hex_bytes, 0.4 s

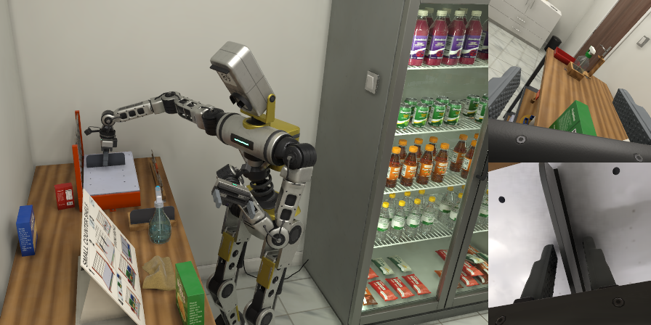R -595 906 1949, -14 99 -4, -29 0 96, 30. L 6 716 1235, 16 6 -99, -90 -39 -17, 104. Base. Camera 1849, 2 41 91, 100 -4 0

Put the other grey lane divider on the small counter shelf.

7EB73D49F800800800B158008008008008008000F0800800800
